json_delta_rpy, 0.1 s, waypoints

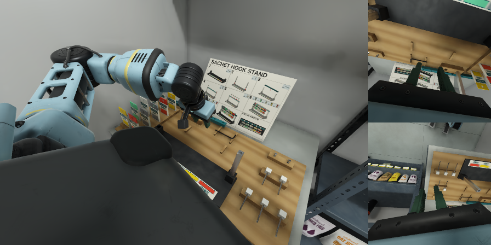R 413 -75 1144, 15 9 -98, -52 85 0, 22. L 435 343 1034, 41 8 -91, -19 98 0, 41. Base. Head 51 41. Camera 128 66 1390, 47 58 -66, 78 -63 0

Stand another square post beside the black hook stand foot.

{"right": {"position": {"x": 0.4, "y": -0.3, "z": -0.5}}, "left": {"position": {"x": 8.8, "y": 30.5, "z": -6.8}, "rotation": {"roll": 0.2, "pitch": 0.3, "yaw": 0.2}}, "base": {"forward": -0.2, "left": 0.0, "turn_left": 0.0}, "head": {"pan": -0.1, "tilt": 0.0}}
